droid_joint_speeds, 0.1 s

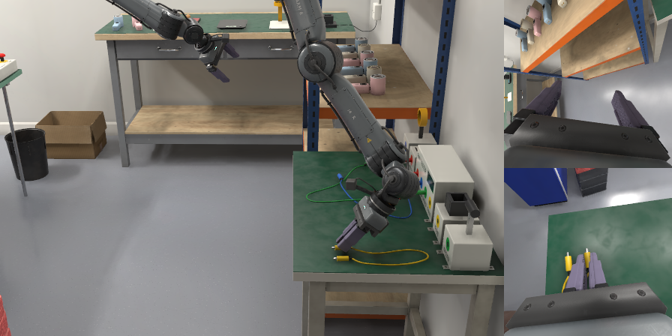R joints -1 19 58 31 32 -79 -57, -13 -554 24, -50 35 -79, 58 82 0, 11. L joints -58 40 -24 130 35 -24 129, 213 269 257, 71 0 -71, -66 -35 -66, 94. Torso joints 708. Base. Camera -935 -1464 833, 53 74 -42, 81 -59 -2

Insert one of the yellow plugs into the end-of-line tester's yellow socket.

[-0.35, -0.30, -0.39, 0.97, 0.45, -0.55, -0.42, 1.00, 0.00, 0.01, 0.01, 0.00, 0.00, 0.00, 0.01, 0.00, 0.000, 0.000, 0.000, 0.00]
